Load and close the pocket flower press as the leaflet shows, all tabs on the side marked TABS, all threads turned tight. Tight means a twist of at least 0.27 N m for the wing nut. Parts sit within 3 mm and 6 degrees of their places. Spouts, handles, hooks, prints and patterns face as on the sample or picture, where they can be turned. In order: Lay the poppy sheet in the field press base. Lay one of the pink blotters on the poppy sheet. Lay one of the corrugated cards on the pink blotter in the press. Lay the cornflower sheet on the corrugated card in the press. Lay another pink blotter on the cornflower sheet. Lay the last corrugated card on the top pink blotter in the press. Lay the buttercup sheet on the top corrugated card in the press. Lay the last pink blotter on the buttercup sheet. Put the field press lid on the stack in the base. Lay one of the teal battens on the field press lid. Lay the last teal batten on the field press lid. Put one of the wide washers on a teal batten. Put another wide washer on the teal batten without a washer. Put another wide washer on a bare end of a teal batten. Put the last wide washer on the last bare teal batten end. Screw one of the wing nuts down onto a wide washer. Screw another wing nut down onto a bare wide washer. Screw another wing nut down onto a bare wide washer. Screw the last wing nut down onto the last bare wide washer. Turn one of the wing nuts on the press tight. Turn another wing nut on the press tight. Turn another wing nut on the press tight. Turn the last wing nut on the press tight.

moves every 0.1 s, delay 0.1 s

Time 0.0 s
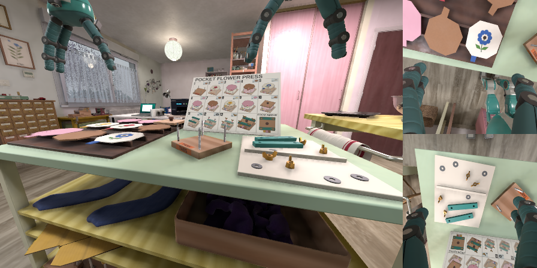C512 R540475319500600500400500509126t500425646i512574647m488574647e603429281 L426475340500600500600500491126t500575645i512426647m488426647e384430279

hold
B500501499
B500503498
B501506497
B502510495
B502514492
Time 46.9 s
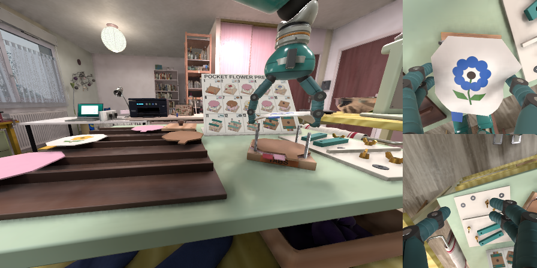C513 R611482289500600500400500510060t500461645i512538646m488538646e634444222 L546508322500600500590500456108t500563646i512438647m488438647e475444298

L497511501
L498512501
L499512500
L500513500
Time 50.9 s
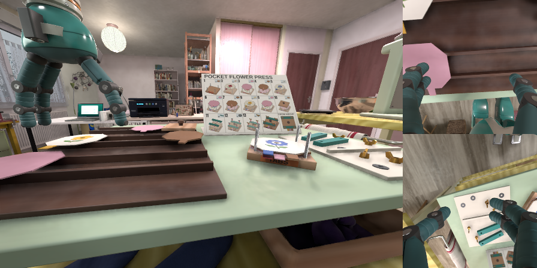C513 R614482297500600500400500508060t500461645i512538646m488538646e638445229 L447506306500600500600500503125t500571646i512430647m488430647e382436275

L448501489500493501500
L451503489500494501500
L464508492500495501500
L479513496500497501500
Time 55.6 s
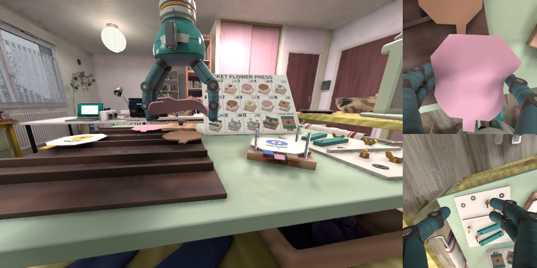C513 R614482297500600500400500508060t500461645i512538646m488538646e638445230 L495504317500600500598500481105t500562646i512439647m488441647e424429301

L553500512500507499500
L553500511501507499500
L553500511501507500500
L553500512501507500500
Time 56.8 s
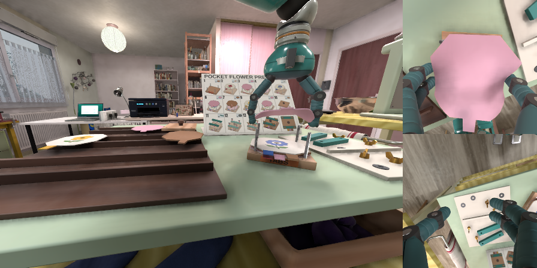C513 R611481289500600500400500510060t500461645i512538646m488538646e634444222 L545508322500600500590500456105t500562646i512439647m488441647e475443298

L500501500
L499505499500501499500
L498510498
L498512499
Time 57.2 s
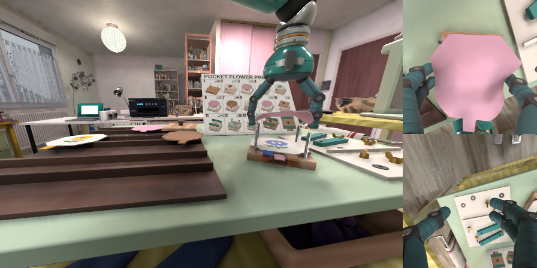C513 R611481289500600500400500510060t500461645i512538646m488538646e634444222 L545510322501600501590500456105t500562646i512439647m488441647e474443299

L499512499
L500512500
L500513500
L500516500e503506501
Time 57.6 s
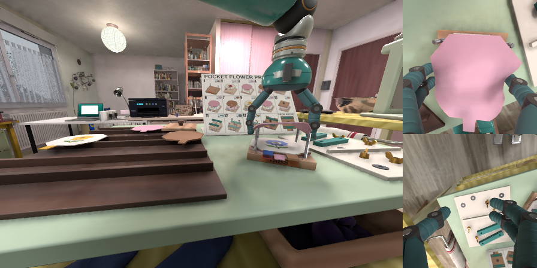C513 R611481289500600500400500510060t500461645i512538646m488538646e634444222 L545515322501600500590499456105t500562646i512439647m488441647e473446300

L500516500e502504500
L500509500
L500503500
hold
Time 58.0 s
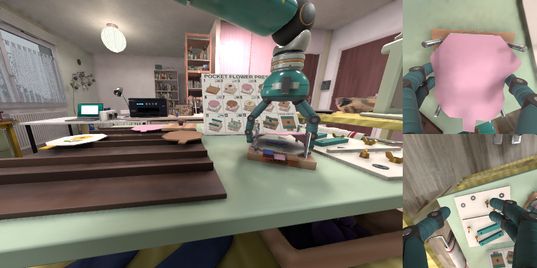C513 R614482297500600500400500508060t500461645i512538646m488538646e638445229 L547520328501600500590500457105t500562646i512439647m488441647e476448305

hold
L500499500
hold
L500499500t500501500i500499500m500499500
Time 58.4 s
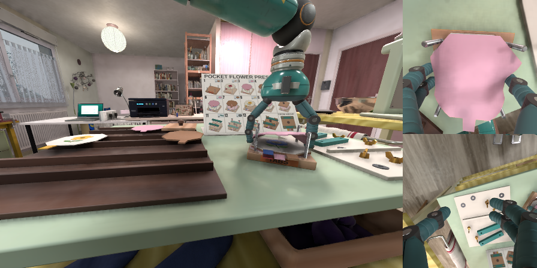C513 R614482297500600500400500508060t500461645i512538646m488538646e638445230 L547520328501600500590500457105t500562646i512439647m488441647e476448305

Lt500503500i500497500m500497500
Lt500504500i500496500m500496500
Lt500505500i500495500m500495500
Lt500507500i500493500m500492500
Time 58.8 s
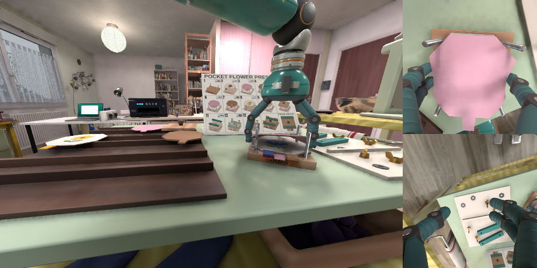C513 R614482297500600500400500508060t500461645i512538646m488538646e638445230 L547520328501600500590499457111t500565646i512436647m488438647e476448305

Li500496500
Lt500503500
hold
Lt500499500
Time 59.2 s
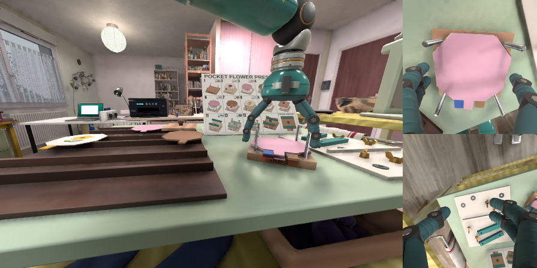C513 R614482297500600500400500508060t500461645i512538646m488538646e638445230 L547520328501600500590499457125t500572646i512430647m488430647e476448305

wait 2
L500486500
L499471501500498500500
L493466504500489500500
L485470507500477500500
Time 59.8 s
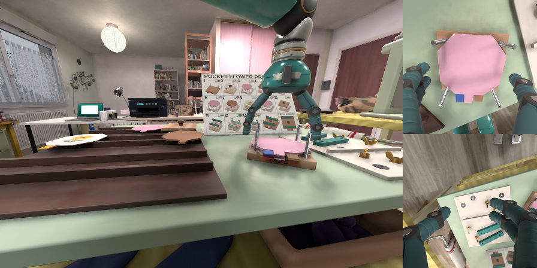C513 R614482297500600500400500508060t500461645i512538646m488538646e638445229 L547514328501600501591499458124t500571646i512430647m488430647e475445304

L478482510500466501500
L475494511499459501500
L475500512499457500500
L475500512500456500500
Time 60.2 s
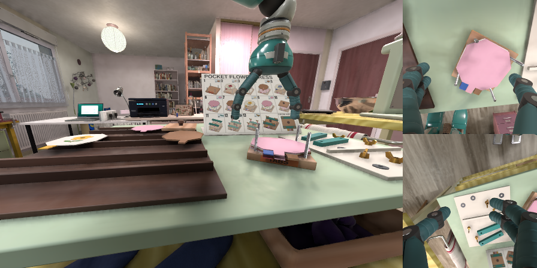C513 R614482297500600500400500508060t500461645i512538646m488538646e638445230 L538506332500600500600500505124t500571646i512430647m488430647e468438305

L475501512500456500500e483488500
L475500512500457500500
L474500512500457501500
L474500513500456501500
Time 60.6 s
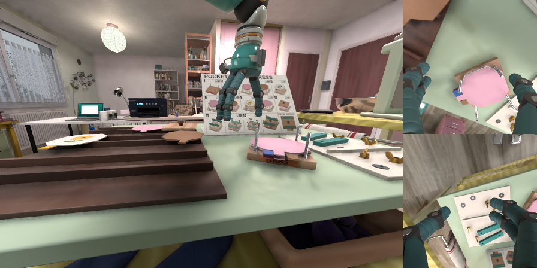C513 R614482297500600500400500508060t500461645i512538646m488538646e638445230 L527506337500600501575499566124t500571646i512430647m488430647e460433305

L473500513500456500500
L473500513500456500500
L473500512500456500500e487491498
L474500512500456500500e488490496
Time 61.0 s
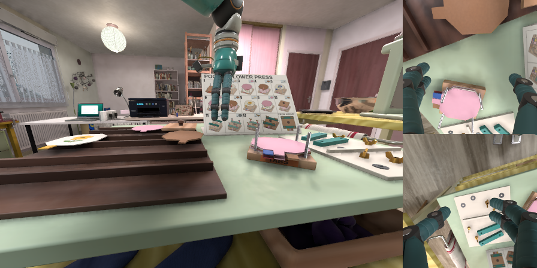C513 R614482297500600500400500508060t500461645i512538646m488538646e638445229 L515506343500600500518500598124t500571646i512430647m488430647e452430305

L475500513500456500500
L475501512500457500500
L475500512500457500500
L475500512500456501500e485500500
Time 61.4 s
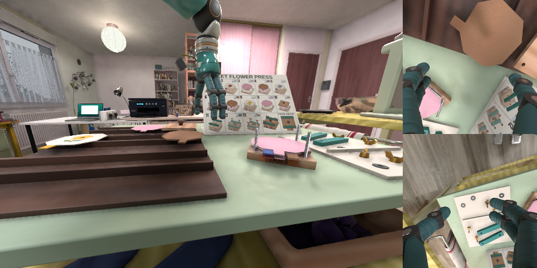C513 R614481297500600500400500508060t500461645i512538646m488538646e638445230 L503506349500600500453500588124t500571646i512430647m488430647e447427303

L475500512500457501500e484503502
L475502512500459500500e484505503
L480507509500468500500
L487511506500479500500
